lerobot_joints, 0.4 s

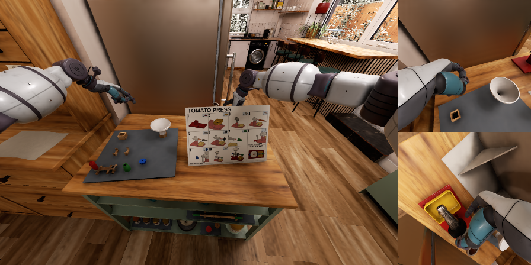R joints 121 48 -105 76 -68 61 18, 902 -297 142, 72 32 -61, -68 19 -71, 43, tips 21 13 153, 22 99 155, 8 54 93. L joints 105 44 -69 68 90 -67 18, 917 282 219, -20 -33 -92, -97 18 15, 0, tips 45 -95 117, 41 -136 150, 7 -50 80. Torso joints 448. Base. Head -10 41. Camera 215 -14 592, 75 -13 -66, -17 -99 0
{"right_j1.pos": 120.6, "right_j2.pos": 47.6, "right_j3.pos": -105.0, "right_j4.pos": 76.4, "right_j5.pos": -67.9, "right_j6.pos": 60.9, "right_j7.pos": 17.9, "right_grip.pos": 36, "right_thumb_x.pos": 21.4, "right_thumb_y.pos": 13.4, "right_thumb_z.pos": 153.5, "right_index_x.pos": 21.6, "right_index_y.pos": 99.2, "right_index_z.pos": 155.2, "right_middle_x.pos": 8.4, "right_middle_y.pos": 54.3, "right_middle_z.pos": 92.7, "left_j1.pos": 105.2, "left_j2.pos": 44.3, "left_j3.pos": -69.1, "left_j4.pos": 67.9, "left_j5.pos": 89.9, "left_j6.pos": -66.8, "left_j7.pos": 17.8, "left_grip.pos": 0, "left_thumb_x.pos": 44.6, "left_thumb_y.pos": -95.4, "left_thumb_z.pos": 116.6, "left_index_x.pos": 40.6, "left_index_y.pos": -135.9, "left_index_z.pos": 149.8, "left_middle_x.pos": 7.2, "left_middle_y.pos": -49.6, "left_middle_z.pos": 80.5, "t1.pos": 448.0, "forward.pos": 0.0, "left.pos": 0.0, "turn_left.pos": 0.0, "pan.pos": -9.6, "tilt.pos": 40.9}

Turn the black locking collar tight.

{"right_j1.pos": 119.5, "right_j2.pos": 47.0, "right_j3.pos": -105.7, "right_j4.pos": 75.4, "right_j5.pos": -67.4, "right_j6.pos": 59.7, "right_j7.pos": 16.9, "right_grip.pos": 38, "right_thumb_x.pos": 21.3, "right_thumb_y.pos": 14.0, "right_thumb_z.pos": 153.8, "right_index_x.pos": 21.6, "right_index_y.pos": 102.5, "right_index_z.pos": 155.2, "right_middle_x.pos": 8.4, "right_middle_y.pos": 54.3, "right_middle_z.pos": 92.7, "left_j1.pos": 105.1, "left_j2.pos": 44.1, "left_j3.pos": -69.1, "left_j4.pos": 67.5, "left_j5.pos": 89.9, "left_j6.pos": -66.8, "left_j7.pos": 17.6, "left_grip.pos": 0, "left_thumb_x.pos": 44.4, "left_thumb_y.pos": -95.7, "left_thumb_z.pos": 117.1, "left_index_x.pos": 40.4, "left_index_y.pos": -135.2, "left_index_z.pos": 149.6, "left_middle_x.pos": 7.3, "left_middle_y.pos": -49.6, "left_middle_z.pos": 80.4, "t1.pos": 449.0, "forward.pos": -0.1, "left.pos": -0.1, "turn_left.pos": 0.0, "pan.pos": -9.6, "tilt.pos": 40.9}
